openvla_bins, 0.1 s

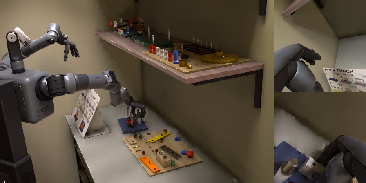R 9 173 2239, 7 94 35, 97 -14 19, 16, tips 17 29 123, 25 61 125, 6 62 124, -14 43 56. L -436 -226 2152, 7 94 33, -49 32 -81, 96, tips 17 13 122, 29 -106 123, 6 -107 125, -18 -107 121. Base. Camera 1779, -7 -94 -33

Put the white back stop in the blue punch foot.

128 128 128 128 128 128 3 127 125 129 128 131 129 128 130 129 128 128 128 128 128 128 128 128 128 255 128 128 128 128 128 128 128 128 128 128 128 128 128 128 128
